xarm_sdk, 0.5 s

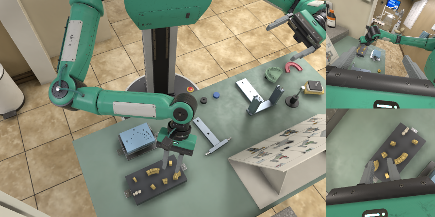R 673 -85 93, 47 -23 -85, -43 -90 0, 31. L 430 294 331, 33 -94 -7, -92 -34 20, 110. Base. Camera 954 -160 899, -52 9 -85, 17 99 0
right.set_servo_cartesian([673.1, -85.2, 92.6, 179.7, -31.8, -25.4])
right.set_gripper_position(236)
left.set_servo_cartesian([429.9, 293.9, 331.4, 109.0, -77.8, 0.7])
left.set_gripper_position(850)
base.move(0.0, 0.0, 0.0)

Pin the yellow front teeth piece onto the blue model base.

right.set_servo_cartesian([682.4, -64.3, 69.6, 180.2, -32.2, -46.3])
left.set_servo_cartesian([429.9, 293.8, 331.4, 109.3, -77.8, 0.3])
base.move(0.0, -0.1, 0.0)
